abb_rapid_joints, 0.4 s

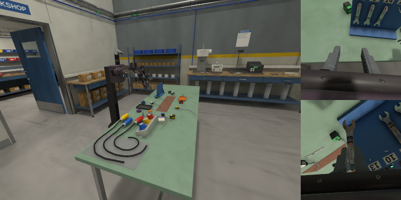R joints 108 9 -123 101 -75 -34 -128, 574 -85 141, 71 -24 -66, 58 72 37, 13. L joints 67 65 -61 122 -59 -27 112, 559 177 226, 68 -26 -68, -36 -93 0, 42. Torso joints 765. Base. Camera 777 -1995 652, -10 93 -35, 99 10 -4
T_ROB_R: MoveAbsJ [107.8,9.1,-122.7,101.3,-74.7,-34.4,-127.8], vmax, fine, tool0;
T_ROB_R: g_MoveTo 12.8;
T_ROB_L: MoveAbsJ [67.3,64.7,-61.3,121.8,-58.7,-27.4,111.6], vmax, fine, tool0;
T_ROB_L: g_MoveTo 41.7;
Set_torso [765.1];
Set_base [0.0,0.0,0.0];

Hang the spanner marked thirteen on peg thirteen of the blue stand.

T_ROB_R: MoveAbsJ [108.2,1.1,-128.3,90.9,-71.4,-31.0,-155.5], vmax, fine, tool0;
T_ROB_R: g_MoveTo 0.2;
T_ROB_L: MoveAbsJ [67.4,64.5,-61.4,121.8,-58.8,-27.5,111.7], vmax, fine, tool0;
Set_base [0.0,0.1,0.0];
